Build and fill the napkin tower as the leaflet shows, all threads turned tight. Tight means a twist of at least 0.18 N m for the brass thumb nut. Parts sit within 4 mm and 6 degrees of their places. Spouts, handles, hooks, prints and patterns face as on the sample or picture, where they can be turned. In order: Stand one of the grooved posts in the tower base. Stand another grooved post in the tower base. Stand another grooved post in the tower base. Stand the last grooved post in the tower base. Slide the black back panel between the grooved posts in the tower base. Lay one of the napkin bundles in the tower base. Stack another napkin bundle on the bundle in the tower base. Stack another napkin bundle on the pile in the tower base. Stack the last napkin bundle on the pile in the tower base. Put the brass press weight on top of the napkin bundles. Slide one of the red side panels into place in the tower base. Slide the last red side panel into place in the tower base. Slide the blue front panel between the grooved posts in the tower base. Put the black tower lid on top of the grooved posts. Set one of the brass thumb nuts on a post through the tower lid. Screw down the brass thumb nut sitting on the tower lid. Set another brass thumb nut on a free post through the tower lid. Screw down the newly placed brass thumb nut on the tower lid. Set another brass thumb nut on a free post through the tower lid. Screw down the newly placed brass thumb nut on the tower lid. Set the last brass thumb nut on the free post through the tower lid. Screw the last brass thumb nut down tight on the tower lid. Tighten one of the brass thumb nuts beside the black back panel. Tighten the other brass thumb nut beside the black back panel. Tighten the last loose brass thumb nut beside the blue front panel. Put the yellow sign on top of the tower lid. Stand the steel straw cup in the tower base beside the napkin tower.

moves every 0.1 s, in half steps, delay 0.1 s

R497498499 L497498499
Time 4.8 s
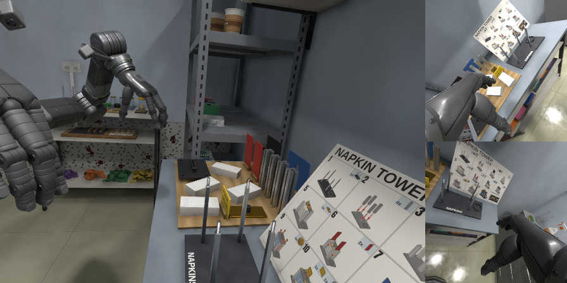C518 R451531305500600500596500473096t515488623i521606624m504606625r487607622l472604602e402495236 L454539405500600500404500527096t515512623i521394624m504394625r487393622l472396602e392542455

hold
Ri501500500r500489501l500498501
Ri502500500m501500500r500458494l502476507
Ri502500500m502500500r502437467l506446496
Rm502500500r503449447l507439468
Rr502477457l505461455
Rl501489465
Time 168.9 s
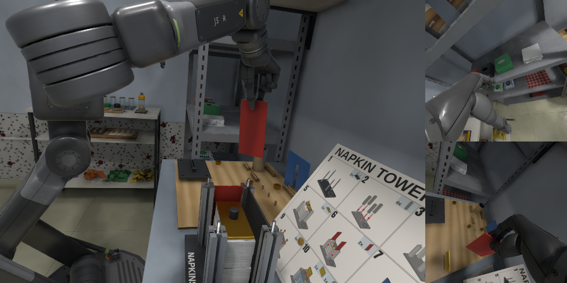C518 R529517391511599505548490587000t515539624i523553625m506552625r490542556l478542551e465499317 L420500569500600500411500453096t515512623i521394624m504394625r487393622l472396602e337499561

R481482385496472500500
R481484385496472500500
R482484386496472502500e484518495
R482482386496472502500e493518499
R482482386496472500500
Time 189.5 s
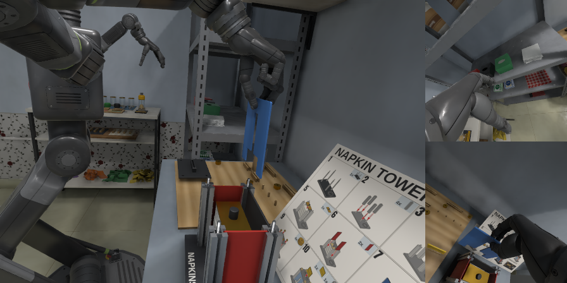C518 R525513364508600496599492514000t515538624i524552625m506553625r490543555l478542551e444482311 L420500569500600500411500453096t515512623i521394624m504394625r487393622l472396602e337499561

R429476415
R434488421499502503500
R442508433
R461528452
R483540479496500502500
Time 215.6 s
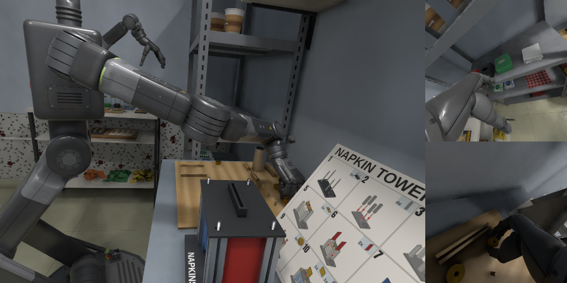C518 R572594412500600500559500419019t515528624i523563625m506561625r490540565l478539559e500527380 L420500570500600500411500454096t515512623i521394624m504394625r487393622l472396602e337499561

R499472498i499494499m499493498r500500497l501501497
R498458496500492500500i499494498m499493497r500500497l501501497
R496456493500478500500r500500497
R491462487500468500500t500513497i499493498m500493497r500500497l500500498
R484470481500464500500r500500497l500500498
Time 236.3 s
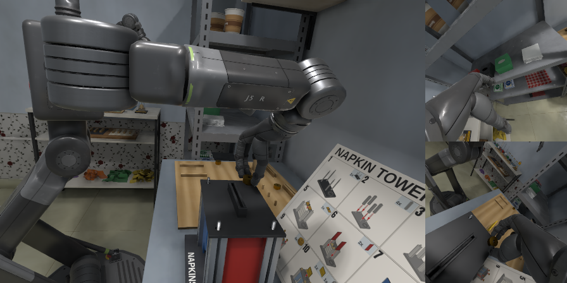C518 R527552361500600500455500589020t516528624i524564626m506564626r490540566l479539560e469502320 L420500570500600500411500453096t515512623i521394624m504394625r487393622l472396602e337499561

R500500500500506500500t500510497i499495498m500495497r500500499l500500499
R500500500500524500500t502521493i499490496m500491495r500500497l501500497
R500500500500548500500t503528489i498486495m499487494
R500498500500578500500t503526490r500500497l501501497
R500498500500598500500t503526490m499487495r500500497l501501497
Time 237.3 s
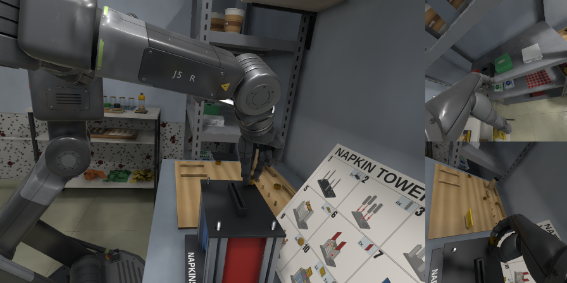C518 R527552361500600500557500582015t514532624i525562625m505562625r490540559l479540554e446490310 L420500569500600500411500453096t515512623i521394624m504394625r487393622l472396602e337499561

R501498502500570500500
R502498504500566500500t505525490i496486495r499501499l500501499
R502498504500562500500
R502498504500566500500
R502498504500572500500t507525490m501487494r500501499l500501499
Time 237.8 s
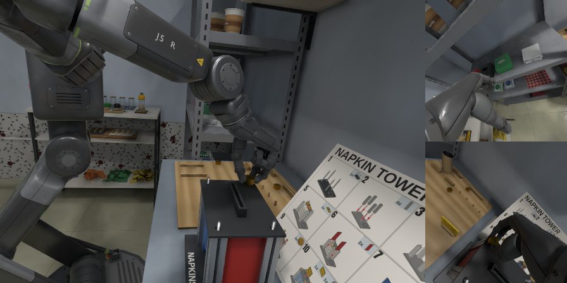C518 R527552361500600500596500529015t513532623i524563625m505562625r490542557l479541552e443478312 L420500569500600500411500454096t515512623i521394624m504394625r487393622l472396602e337499561

R502498504500576500500
R502498504500586500500
R502498504500600500500
R502498504500596500500
R502498504500578500500
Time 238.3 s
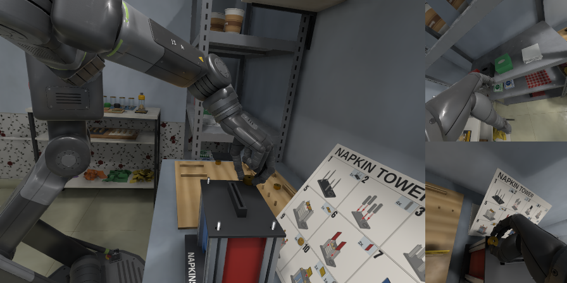C518 R527552361501600500589499455016t514532624i524563625m506562625r490542556l478542551e456489314 L420500569500600500411500453096t515512623i521394624m504394625r487393622l472396602e337499561

R502498504501548502500
R501498502501522502500
hold
R501498502t509526490i497485495
hold
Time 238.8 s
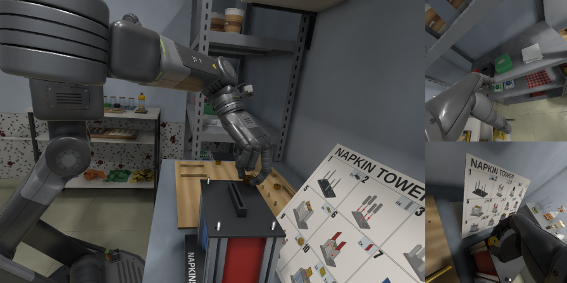C518 R527552361501600500572499431016t513532623i524563625m507563625r490542556l478542551e461495316 L420500569500600500411500454096t515512623i521394624m504394625r487393622l472396602e337499561

Rt506517495i498490497m499491496
R501496502t501504499i499498499m500498499
Rt500499500i500501500m500501500
R501494502t500499500i500502500m500501500
Rt501499500i500502500m500502500
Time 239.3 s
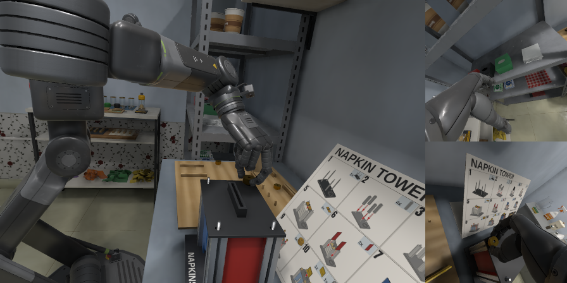C518 R527552361501600500572500431019t512530624i524564625m506564626r490542556l478542551e461495316 L420500569500600500411500453096t515512623i521394624m504394625r487393622l472396602e337499561

R501496502t500498500i500502500m500502500
R501492502t500497500i500503500m500503500
R501476502500496500500t501493500i500506500m500507500r500500503l500498504
R504466507500490500500t502493501r500499504l500499503
R506472521500478500500r500500505l501498506
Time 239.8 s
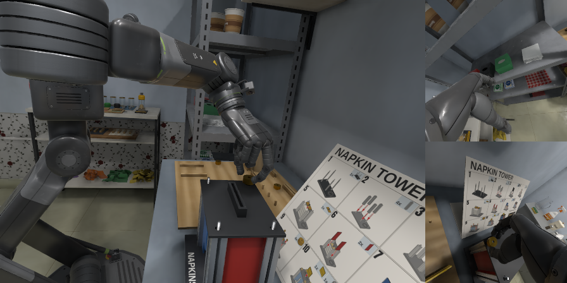C518 R527549362501600500574500432030t513525624i524570625m506570626r490542558l478540553e461495315 L420500569500600500411500453096t515512623i521394624m504394625r487393622l472396602e337499561

R509488536500468500500r500500504
R511504546500464500500t501500500r500500503l500500503
R514512551500462500500i499500500r500500502l500500502
R516516555500462500500r500500502l500500502
R516516555500462500500
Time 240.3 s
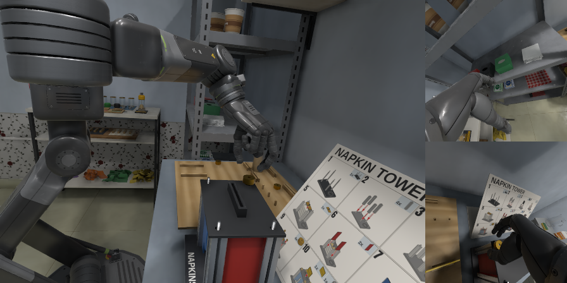C518 R529547371500600500588500453036t515521625i524572625m506573626r490542563l478540558e462497316 L420500569500600500411500453096t515512623i521394624m504394625r487393622l472396602e337499561

R515516553500462500500r500499501
R513516554500462500500r500499501
R513514554500462500500
R514514556500462500500r500499501
R516514555502462499500
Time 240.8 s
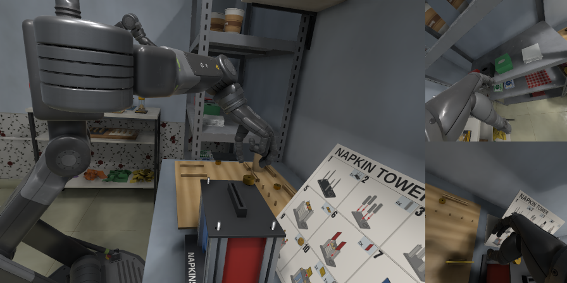C518 R532551384500600500599500486036t515521625i523572625m506573626r490541565l478539559e468503319 L420500569500600500411500453096t515512623i521394624m504394625r487393622l472396602e337499561

R515516553502462499500
R514516551500462500500
R512516552500462500500
R513514554500464500500
R513516554500462500500
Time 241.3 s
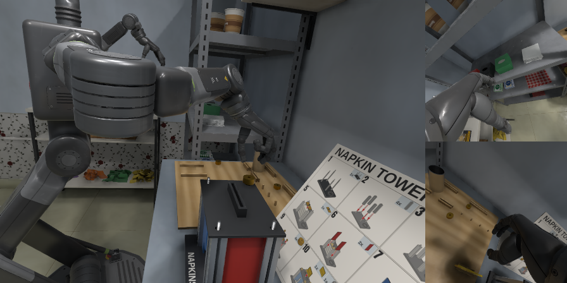C518 R535556398500600500598500520036t515521625i523572625m506573626r490540566l478539559e473510324 L420500570500600500411500453096t515512623i521394624m504394625r487393622l472396602e337499561

R515516553502462499500
R514516551502462499500e521522525
R512514552500464500500e525520528
R512514552500464500500
R513516554500462500500
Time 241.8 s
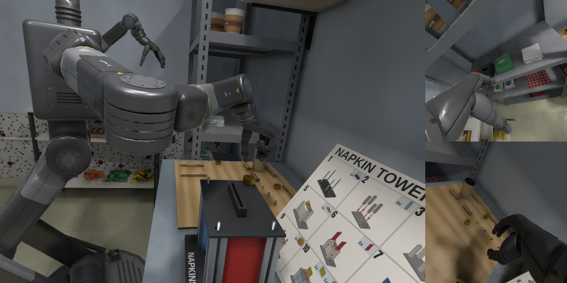C518 R539560413500600500584500554036t515521625i523572625m506573626r490540566l478539559e481518332 L420500570500600500411500454096t515512623i521394624m504394625r487393622l472396602e337499561

R515516553502462499500
R514516551500462500500
R513518549500462500500
R512522547500462500500
R511524544502462499500
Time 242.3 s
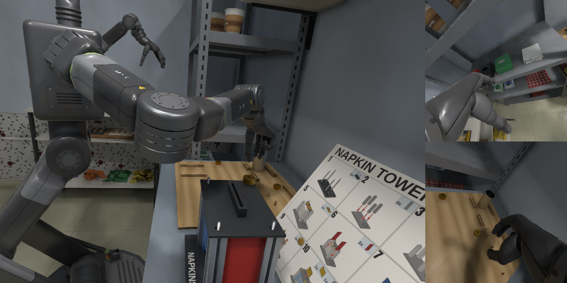C518 R542565427500600500561500579036t515521625i523572625m506573626r490540566l478539559e487525343 L420500570500600500411500453096t515512623i521394624m504394625r487393622l472396602e337499561

R509530540502462499500
R508536534500462500500
R508542530499462498500
R507546523499462498500
R504556518500462500500
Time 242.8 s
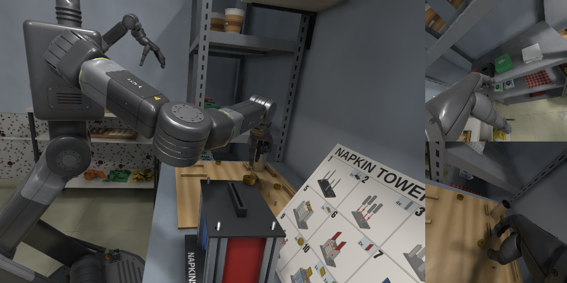C518 R545574436500600500531500595036t515521625i523572625m506573626r490540566l478539559e491531354 L420500570500600500411500454096t515512623i521394624m504394625r487393622l472396602e337499561

R504558512500466500500
R503554505500474500500
R501542502502484499500
R500522500
R500506500
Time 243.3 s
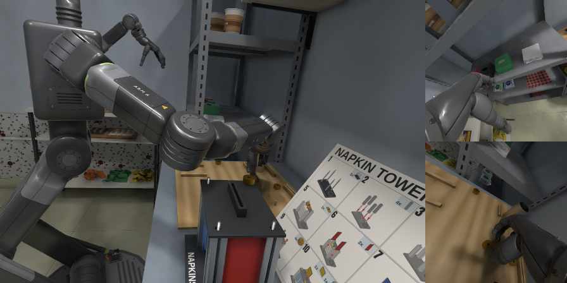C518 R545587439499600500508500600036t515521625i523572625m506573626r490540566l478539559e492536360 L420500570500600500411500453096t515512623i521394624m504394625r487393622l472396602e337499561

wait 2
R499498498
hold
R498510496498496501500
R497524495497492499500t500502500i500499500m500498500
R498532496t500506500i500495500m500494500
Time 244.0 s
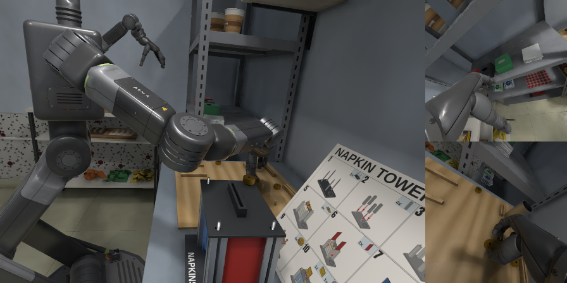C518 R545589439500600500507500600036t515521625i523572625m506573626r490540566l478539559e492536360 L420500570500600500411500453096t515512623i521394624m504394625r487393622l472396602e337499561

R500528496500496500500
R499518498t500505500i500495500m500494500
R500506500500500500500t500505500i500495500m500494500
Rt500505500i500495500m500494500
Rt500499500i500495500m500494500
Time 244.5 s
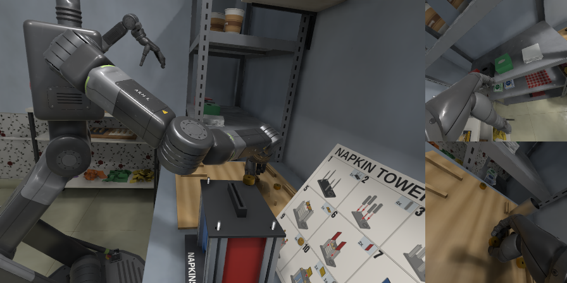C518 R545594438500600499504501600021t515528625i523565626m506564626r490540566l478539559e491538362 L420500570500600500411500454096t515512623i521394624m504394625r487393622l472396602e337499561

R499498498t500503499i500499500m500498499
Rt501510497i500497498m500496497r500500499l501500499
Rt502519495i499495498m500494497r500500497l501500497
Rt502520494i499492497m499491496
Rt501518495r500500497
Rt501516495r500500497l500500498
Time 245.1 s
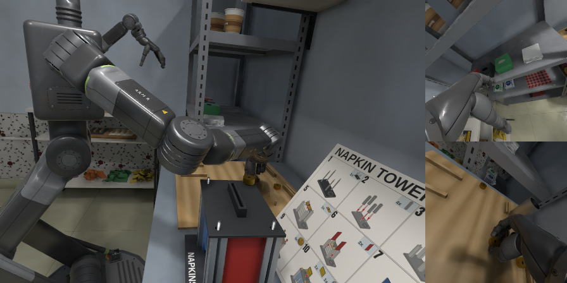C518 R545594438500600499504501600017t516531624i524563625m506563626r490540563l479539557e491538362 L420500570500600500411500454096t515512623i521394624m504394625r487393622l472396602e337499561

Rt500511497i499494499m500493498l500500498
R501498497r500500497l500501498
Rr500500497l501501498
Rm500493497l500501498
R499498498
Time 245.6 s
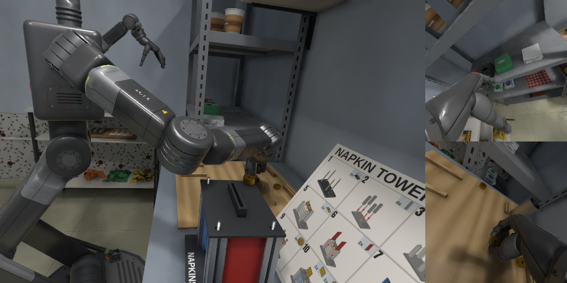C518 R545594438500600499504501600017t515531624i524563626m506563626r490540559l479540553e491538362 L420500570500600500411500454096t515512623i521394624m504394625r487393622l472396602e337499561

Rr500501498l500501498
hold
R499492498
R499476498r499501499l500501499
R502456495
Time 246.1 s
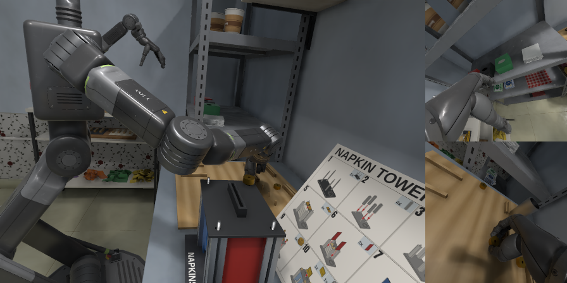C518 R545593438500600499504501600017t515530624i524563626m506563626r491541557l479541551e491538361 L420500570500600500411500454096t515512623i521394624m504394625r487393622l472396602e337499561

R505438487e506470481
R506430468r500502500e505464471
R512434438500502500500e497464457
R518448411e488468448
R522458395501502502500
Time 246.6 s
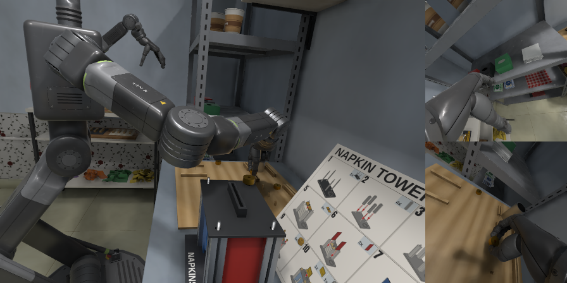C518 R547578429500600499505501600017t515530624i524563626m506563626r490543556l478542551e491529352 L420500570500600500411500454096t515512623i521394624m504394625r487393622l472396602e337499561

R522466391501502502500t500514496i498493498m500492497
R520466392t500516495i498492497m500491496
R516464392500502500500
R508466391t500511497i499494498m500493497r500500499
R504466391
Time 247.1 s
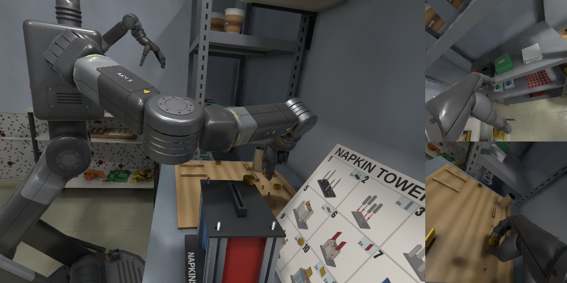C518 R552570404500600500507500600017t515531624i523563625m506563626r490543556l478542551e487524342 L420500570500600500411500454096t515512623i521394624m504394625r487393622l472396602e337499561

R500466393500502500500
R495464391
R490464394498502501500
R485464394
R479466394498502501500
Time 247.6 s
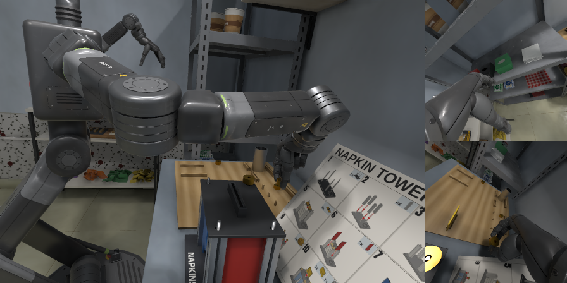C518 R551560373500600500508500600017t515530624i523563625m506563626r490543556l478542550e478515328 L420500569500600500411500454096t515512623i521394624m504394625r487393622l472396602e337499561

R474466397
R468466395501502502500
R465464397501502502500
R461466399498502501500
R461466403
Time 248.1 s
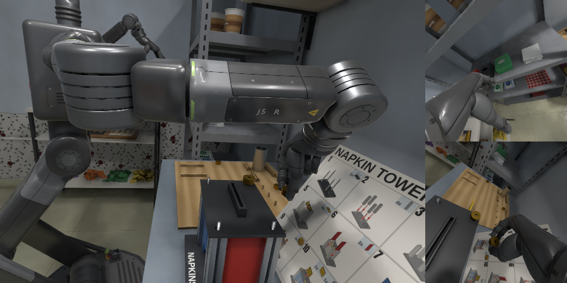C518 R543551346500600500510500600017t515530624i523563625m506563626r490543556l478542550e467503319 L420500569500600500411500454096t515512623i521394624m504394625r487393622l472396602e337499561

R460468406500502500500
R464474418
R473492442
R485508470
R494508487
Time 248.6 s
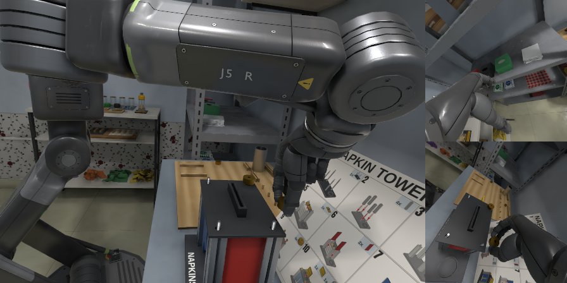C518 R534546325500600500511500599017t515530624i523563625m506563626r490543556l478542550e461494316 L420500569500600500411500453096t515512623i521394624m504394625r487393622l472396602e337499561

R499502498
R502498504498500501500
R502498504
hold
hold
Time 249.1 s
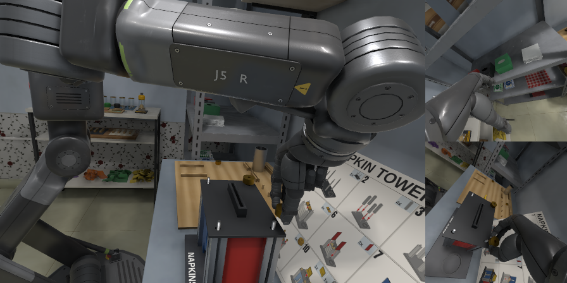C518 R534547324500600499511501599017t515530624i523563625m506563626r490543556l478542550e461494316 L420500569500600500411500454096t515512623i521394624m504394625r487393622l472396602e337499561

hold
hold
R503498505
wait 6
R494504505e491498495
R487508506
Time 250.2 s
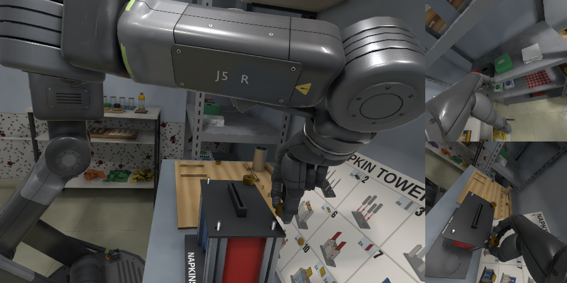C518 R534547325500600499511501599017t515530624i523563625m506563626r490543556l478542550e461494315 L420500569500600500411500453096t515512623i521394624m504394625r487393622l472396602e337499561

R487510504
R488510504
R495510503
R499510503
R502508504
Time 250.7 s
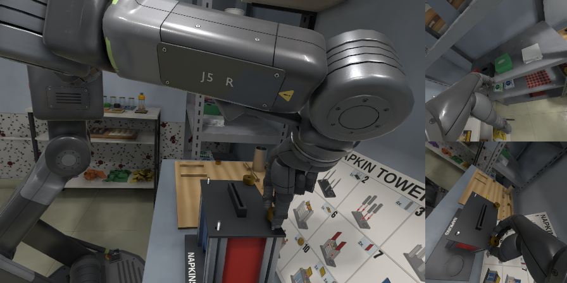C518 R531550325500600499511501599017t515530624i523563625m506563626r490543556l478542550e459492315 L420500569500600500411500454096t515512623i521394624m504394625r487393622l472396602e337499561

hold
hold
R501498502
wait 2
R501502502500508500500t499511497m501494498
R501508502502518499500i499495499m501495498
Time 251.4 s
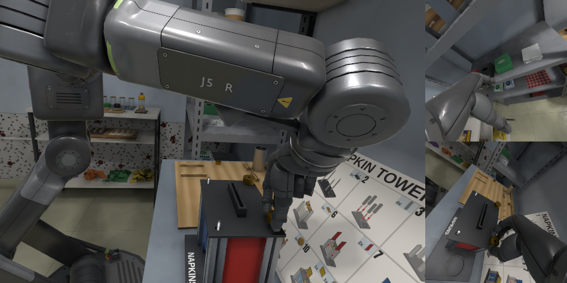C518 R531551326500600500511500599017t515530624i523563625m506563626r490543556l478542550e458492314 L420500569500600500411500454096t515512623i521394624m504394625r487393622l472396602e337499561

R501506502502536499500t499510497
R501500502500546500500
R499500503500538500500t502510498
R501500502500526500500t502507498i499497499m499496498
R501500502500532500500t501502500i500499500m500498500
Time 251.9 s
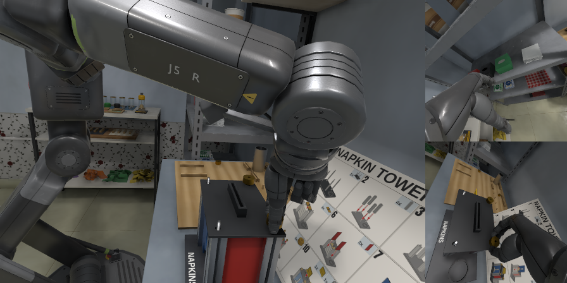C518 R531552326500600500540500592018t512530624i523562625m507564626r490543556l478542550e452484313 L420500569500600500411500453096t515512623i521394624m504394625r487393622l472396602e337499561

R501500502500544500500t501500500i500501500m500501500e462482492
R501498502500534500500t500499500i500502500
Rt501498500i500502500m500502500e484506495
Rt501498500i500503500m500502500
Rt501496500i500505500m500505499r500499501l500499501
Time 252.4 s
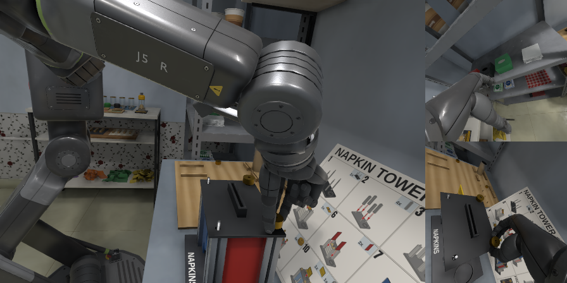C518 R531552326500600501560500580023t512527624i524565626m507566626r490543556l478542550e446483311 L420500569500600500411500453096t515512623i521394624m504394625r487393622l472396602e337499561

Rt501497500m500504499r500499502l501497503
Rt502498500m500502500r500498506l500499504
Rr500499504l501498504
R505500502m499499500r500497504l500499505
R515500504r500498503
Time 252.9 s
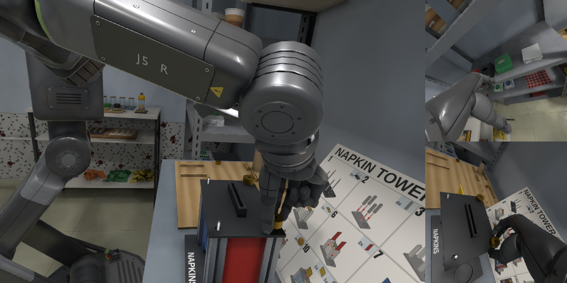C518 R531552326500600500560500580030t514524624i524569625m507570626r490541561l479540555e447483311 L420500569500600500411500454096t515512623i521394624m504394625r487393622l472396602e337499561

R513500513r500499503l500500504
R500498527l501500502
R493498535t501502500r500500502
R498498537r500501502
R509498531500500500500t503508499
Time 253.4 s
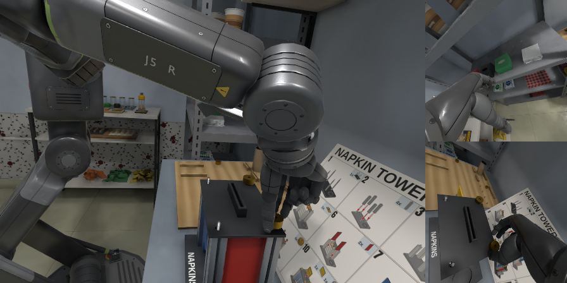C518 R532552330500600500560500580036t513518625i524569625m506569625r490539565l479539559e447483312 L420500569500600500411500454096t515512623i521394624m504394625r487393622l472396602e337499561

R520498526t502510499
R526500516t500511498
R529500504t497510498
R527500491t495507499
R522500482t494502500
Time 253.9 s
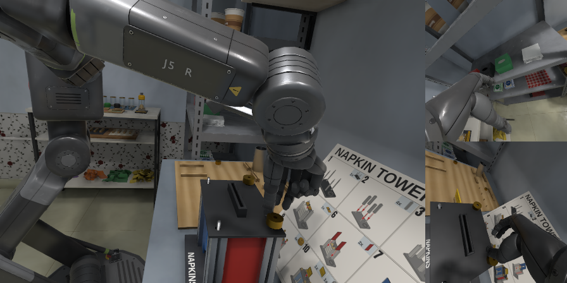C518 R536552334500600500560500580025t520529623i524569625m506569625r490540566l479539559e451486312 L420500570500600500412500453096t515512623i521394624m504394625r487393622l472396602e337499561

R513500476t494499500
R504500471t494495501
R493500472t495492501
R484500477t497489502
R477502485t500487502
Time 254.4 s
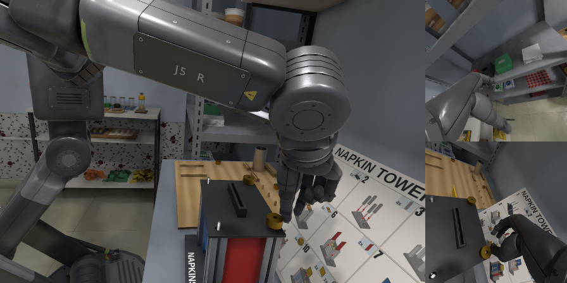C518 R538552329500600501560499580019t511535622i524569625m506569625r490540566l479539559e451486312 L420500570500600500412500453096t515512623i521394624m504394625r487393622l472396602e337499561

R471502496t503486503
R471500510t506488502
R477498520t508493502
R486498527t508498501
R500498527t505502500
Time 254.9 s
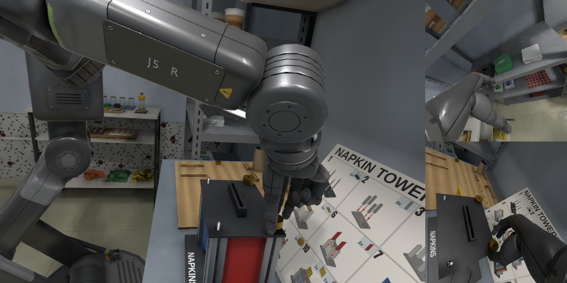C518 R532552329500600500560500580037t513517625i524569625m506569625r490540566l479539559e447483311 L420500569500600500411500454096t515512623i521394624m504394625r487393622l472396602e337499561

R511500526t504505499
R519500520t500506499
R524498513t498508499
R528498502t496508499
R527498491t494506499
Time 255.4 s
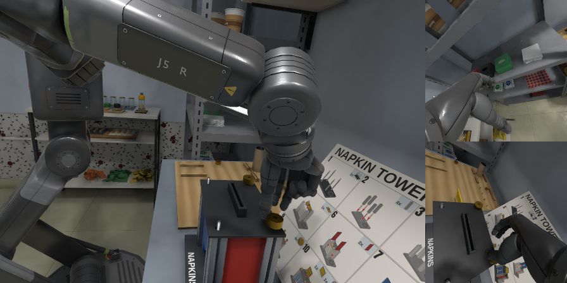C518 R535552334499600500560500580033t521521625i524569625m506569625r490540566l479539559e450485312 L420500569500600500411500454096t515512623i521394624m504394625r487393622l472396602e337499561

R524498481t491506499
R514500475t490501500
R503502470t491497501
R492502470t493494501
R484502477t496491502
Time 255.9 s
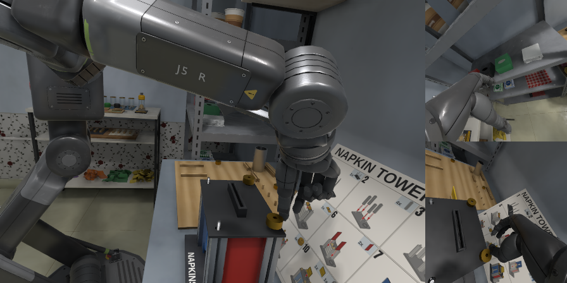C518 R538552330500600500560500580021t512533623i524569625m506569625r490540566l479539559e452487312 L420500570500600500411500453096t515512623i521394624m504394625r487393622l472396602e337499561

R478502487t500489502
R471500496t503489502
R473500509t506490501
R478500518t509494501
R488498526t509499501
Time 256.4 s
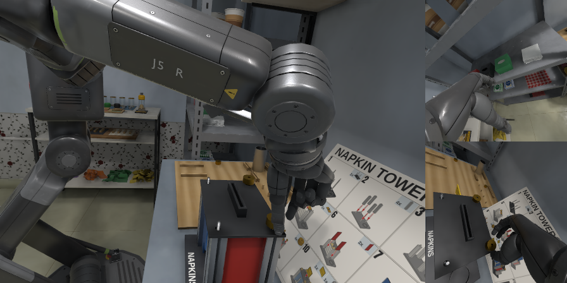C518 R533553328500600500560500580036t508519624i524569625m506569625r490540566l479539559e447483311 L420500569500600500411500454096t515512623i521394624m504394625r487393622l472396602e337499561

R499496530t508503500
R511498526t504505500
R519500520t502507499
R523500511t500507499
R526500503t497508499
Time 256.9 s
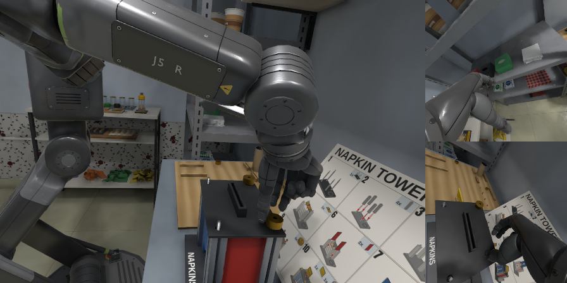C518 R534552334500600500560500580036t520518625i524569625m506569625r490540566l479539559e449484312 L420500569500600500411500454096t515512623i521394624m504394625r487393622l472396602e337499561

R528500493t495508499
R522500482t493506499
R514500473t491502500
R505500469t491498500
R493500472t492494501
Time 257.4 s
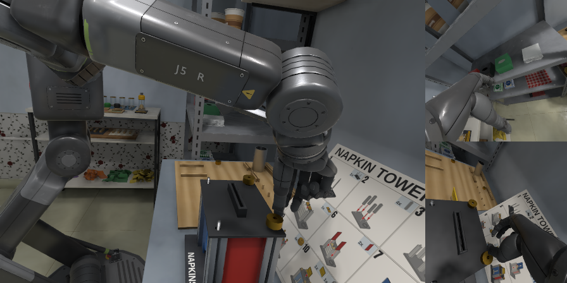C518 R538552332500600501560500580021t518533623i524569625m506569625r490540566l479539559e452487313 L420500570500600500412500453096t515512623i521394624m504394625r487393622l472396602e337499561

R484502477t494490502
R477502485t498488502
R471502495t501486503e479476497
R471502505t505487502
R475500517t508491502
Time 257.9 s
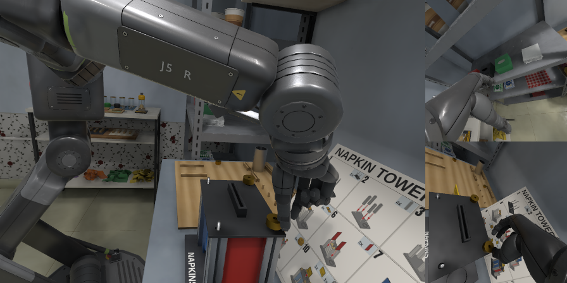C518 R535552327501600500560500580028t505527623i524569625m506569625r490540566l479539559e449485312 L421500569500600500411500453096t515512623i521394624m504394625r487393622l472396602e337499561

R486498527t510497501
R499496530t509502500
R511498526t506504500
R519500520t503506500
R523500511t500507499
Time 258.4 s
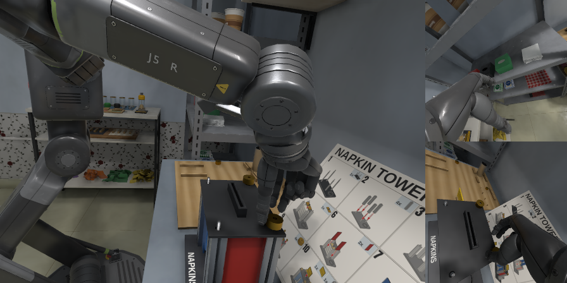C518 R533552333500600500560500580037t519517625i524569625m506569625r490540566l479539559e448483312 L420500569500600500411500454096t515512623i521394624m504394625r487393622l472396602e337499561

R525500501t497507499
R524500490t495506499
R522500482t493504499
R516500474t491501500
R505502469t490497500
